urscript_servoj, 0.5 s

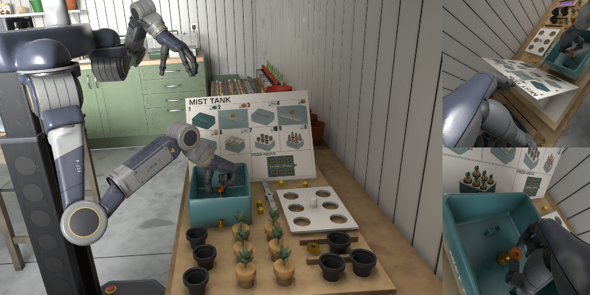R joints 57 34 -85 111 34 -74 4, 438 -92 63, 0 0 -100, 80 59 0, 9, tips 17 30 106, 18 63 108, 6 45 65, -10 43 57, -21 42 52. L joints 87 95 -36 129 114 -93 29, 300 226 362, 0 0 -100, -92 40 0, 96, tips 15 12 123, 21 -106 124, 4 -106 125, -13 -107 122, -28 -104 102. Torso joints 561. Base. Camera 477 -1002 560, -3 93 -37, 100 1 -6
servoj([0.9998, 0.5922, -1.4784, 1.9421, 0.5866, -1.2831, 0.0736]) # right
rq_move(232) # right
set_thumb([0.017, 0.030, 0.106]) # right
set_index([0.018, 0.063, 0.108]) # right
set_middle([0.006, 0.045, 0.065]) # right
set_ring([-0.010, 0.043, 0.057]) # right
set_little([-0.021, 0.042, 0.052]) # right
servoj([1.5205, 1.6495, -0.6239, 2.2601, 1.9871, -1.6307, 0.5062]) # left
rq_move(0) # left
set_thumb([0.015, 0.012, 0.123]) # left
set_index([0.021, -0.106, 0.124]) # left
set_middle([0.004, -0.106, 0.125]) # left
set_ring([-0.013, -0.107, 0.122]) # left
set_little([-0.028, -0.104, 0.102]) # left
set_torso([0.561])
set_base([0.000, 0.000, 0.0000])

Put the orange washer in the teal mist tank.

servoj([1.0943, 0.5084, -1.5880, 1.8659, 0.5184, -1.1748, 0.0113]) # right
rq_move(241) # right
set_thumb([0.017, 0.031, 0.105]) # right
set_index([0.019, 0.059, 0.106]) # right
set_ring([-0.010, 0.042, 0.056]) # right
set_base([0.000, 0.000, 0.0001])
